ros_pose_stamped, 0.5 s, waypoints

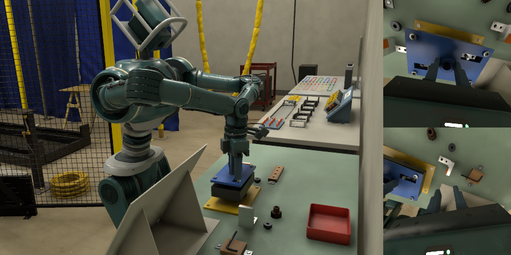R 445 -172 1000, 0 -1 -100, 58 -82 1, 30. L 383 -1 939, 0 -1 -100, -1 -100 1, 36. Base. Camera 755 -1127 1434, -41 87 -27, 91 42 -3
right_pose: {position: {x: 0.4446, y: -0.1722, z: 1.0004}, orientation: {x: 0.953, y: 0.304, z: 0.001, w: 0.005}}
right_gripper: {position: 0.0298}
left_pose: {position: {x: 0.3829, y: -0.0011, z: 0.9392}, orientation: {x: 1.000, y: -0.007, z: -0.001, w: 0.006}}
left_gripper: {position: 0.0356}
base: {forward: 0.0000, left: 0.0000, turn_left: 0.000}

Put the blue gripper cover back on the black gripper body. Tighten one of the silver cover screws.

right_pose: {position: {x: 0.4444, y: -0.1721, z: 1.0005}, orientation: {x: 0.953, y: 0.304, z: 0.001, w: 0.005}}
left_pose: {position: {x: 0.3822, y: -0.0011, z: 0.9291}, orientation: {x: 1.000, y: -0.002, z: 0.000, w: 0.002}}
left_gripper: {position: 0.0000}
base: {forward: -0.0003, left: -0.0001, turn_left: 0.000}
